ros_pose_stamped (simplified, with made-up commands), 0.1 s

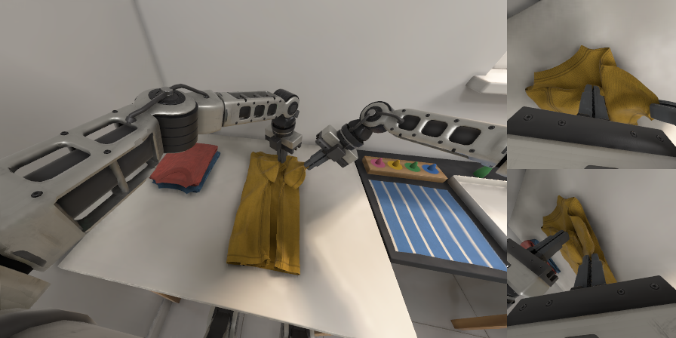R 533 -95 74, 2 57 -82, -21 -80 -56, 3. L 586 -10 42, 10 -8 -99, -60 -80 0, 2. Base. Camera 120 14 438, 70 12 -70, 17 -99 0
right_pose: {position: {x: 0.5334, y: -0.0947, z: 0.0735}, orientation: {x: -0.949, y: 0.104, z: 0.024, w: 0.295}}
right_gripper: {position: 0.0035}
left_pose: {position: {x: 0.5857, y: -0.0096, z: 0.0416}, orientation: {x: 0.946, y: -0.316, z: 0.063, w: 0.023}}
left_gripper: {position: 0.0016}
base: {forward: 0.0000, left: 0.0000, turn_left: 0.000}

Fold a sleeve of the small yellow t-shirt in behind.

right_gripper: {position: 0.0062}
left_pose: {position: {x: 0.5874, y: -0.0106, z: 0.0399}, orientation: {x: 0.950, y: -0.303, z: 0.066, w: 0.021}}
left_gripper: {position: 0.0000}
base: {forward: 0.0002, left: 0.0000, turn_left: 0.000}
